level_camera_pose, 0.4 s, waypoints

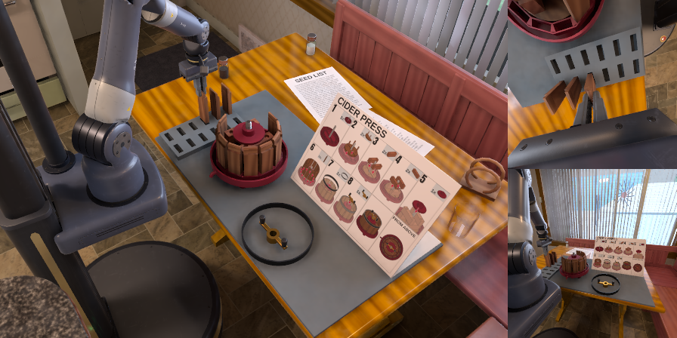R -174 957 1229, 0 100 0, -81 0 -58, 7. Base. Camera 1862, 0 73 68, 100 0 0
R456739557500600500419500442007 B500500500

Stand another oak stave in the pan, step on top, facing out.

R460729553500600500444500417000
